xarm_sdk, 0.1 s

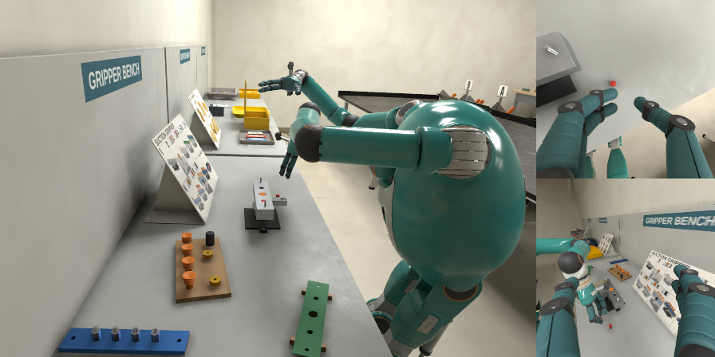R 523 -285 379, 24 96 -13, 97 -24 3, 126, tips 0 -75 146, 12 74 147, -12 74 147. L 456 -135 115, 26 -22 -94, -18 -97 17, 22, tips 0 20 146, 12 -19 147, -12 -19 147. Base. Camera 338 1076 536, 14 -93 -35, -98 -17 5
right.set_servo_cartesian([523.1, -285.1, 378.7, 165.1, -82.4, 91.0])
right.set_gripper_position(850)
right.move_thumb(0.0, -74.9, 145.6)
right.move_index(11.5, 73.6, 146.7)
right.move_middle(-11.5, 73.6, 146.7)
left.set_servo_cartesian([455.7, -135.1, 114.9, 169.7, -16.9, -7.7])
left.set_gripper_position(149)
left.move_thumb(0.0, 20.4, 145.8)
left.move_index(11.5, -18.9, 146.7)
left.move_middle(-11.5, -18.8, 147.0)
base.move(0.0, 0.0, 0.0)

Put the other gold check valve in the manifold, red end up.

right.set_servo_cartesian([523.0, -285.2, 378.8, 165.0, -82.4, 91.1])
left.set_servo_cartesian([469.2, -135.4, 94.5, 176.2, -7.0, -4.3])
left.set_gripper_position(147)
left.move_thumb(0.0, 20.5, 145.8)
left.move_index(11.5, -19.0, 146.7)
left.move_middle(-11.5, -18.9, 147.0)
base.move(0.1, 0.1, 0.0)
